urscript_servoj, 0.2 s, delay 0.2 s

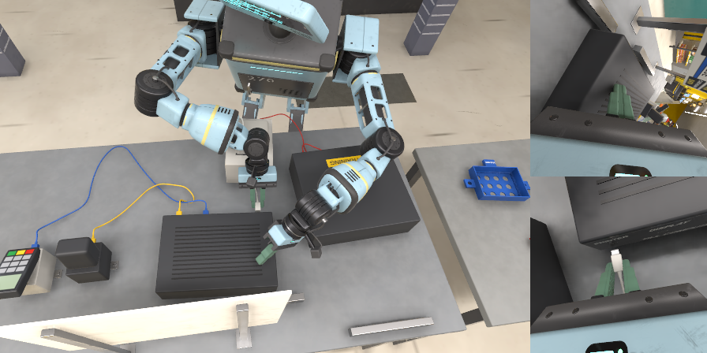R joints 132 15 -107 102 -109 67 82, 545 3 53, 42 10 -90, 20 -98 -2, 16. L joints 110 20 -73 66 79 -51 -97, 734 41 100, 49 -53 -69, 45 -52 72, 0. Torso joints 340. Base. Camera 1030 45 1012, -52 -3 -85, -13 99 5
servoj([2.3025, 0.2592, -1.8701, 1.7785, -1.9092, 1.1769, 1.4384]) # right
rq_move(218) # right
servoj([1.9169, 0.3543, -1.2773, 1.1563, 1.3720, -0.8861, -1.6844]) # left
rq_move(255) # left
set_torso([0.340])
set_base([0.000, 0.000, 0.0000])

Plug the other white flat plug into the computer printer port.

servoj([2.2983, 0.2566, -1.8699, 1.7650, -1.9072, 1.1731, 1.4282]) # right
rq_move(255) # right
servoj([1.9054, 0.3363, -1.2896, 1.1238, 1.3738, -0.8917, -1.6994]) # left
set_base([0.000, 0.000, -0.0001])
